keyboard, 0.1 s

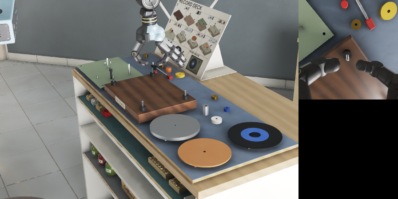R -13 696 1817, 4 100 -1, 98 -4 -20, 29, tips 0 -27 158, 30 125 157, 0 25 160, -30 125 156. Base. Camera 795, -2 42 91, 100 4 0

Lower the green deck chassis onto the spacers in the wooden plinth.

> x1
